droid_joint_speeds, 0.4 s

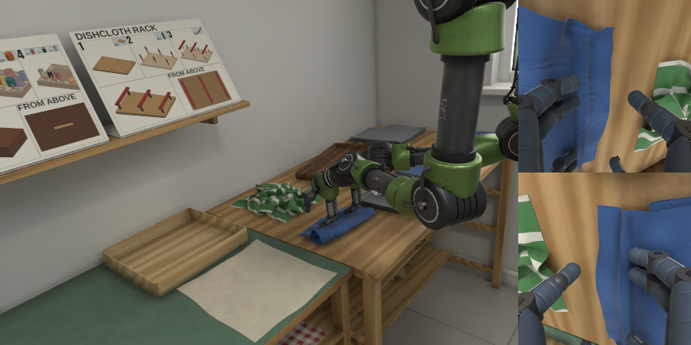R joints -26 -4 91 -43 -35 -130, 551 -70 43, 38 -1 -93, -93 1 -38, 50, tips 0 -34 146, 12 33 147, -12 33 147. L joints -27 -3 91 -42 -37 -131, 554 55 53, 38 0 -93, 93 0 38, 49, tips 0 34 145, 12 -33 147, -12 -33 147. Torso joints 714. Base. Camera -179 923 635, 70 -62 -35, -69 -71 -12

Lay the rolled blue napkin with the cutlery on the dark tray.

[0.00, 0.00, 0.11, 0.24, -0.17, -0.25, 0.42, 0.000, -0.030, 0.000, 0.000, 0.030, 0.000, 0.000, 0.030, 0.000, 0.01, 0.00, 0.10, 0.24, -0.15, -0.22, 0.41, 0.000, 0.032, 0.002, 0.000, -0.030, 0.000, 0.000, -0.030, 0.000, 0.000, 0.000, 0.000, 0.000]
